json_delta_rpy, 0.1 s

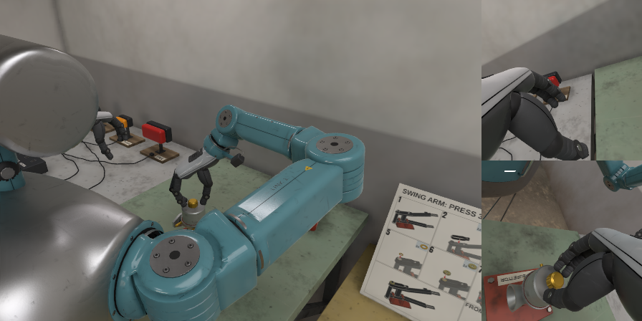R 457 -76 979, 0 0 -100, -36 93 0, 31, tips 15 24 125, 21 70 125, 4 70 125. L 555 200 1042, 22 -24 -95, -97 -13 -19, 70, tips 16 -4 124, 22 -89 125, 4 -89 125. Base. Camera -172 -392 1460, 84 26 -47, 30 -95 1

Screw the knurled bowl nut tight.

{"right": {"rotation": {"roll": 0.1, "pitch": 0.1, "yaw": 12.1}}}
